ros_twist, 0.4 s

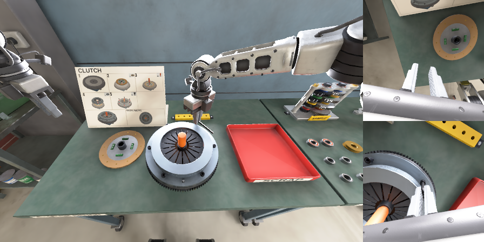R 477 -63 140, 0 0 -100, 64 -77 0, 5. L 419 419 232, 0 0 -100, -34 -94 0, 24. Base. Head 0 45. Camera 121 0 490, 71 0 -71, 0 -100 0

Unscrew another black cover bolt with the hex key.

right_twist: {linear: {x: 0.013, y: -0.005, z: 0.001}, angular: {x: 0.00, y: 0.00, z: 2.04}}
right_gripper: {position: 0.000}
left_twist: {linear: {x: 0.000, y: 0.000, z: 0.000}, angular: {x: 0.00, y: 0.00, z: 0.00}}
left_gripper: {position: 0.024}
cmd_vel: {linear: {x: 0.000, y: 0.000}, angular: {z: 0.000}}
head: {pan: 0.00, tilt: 0.00}
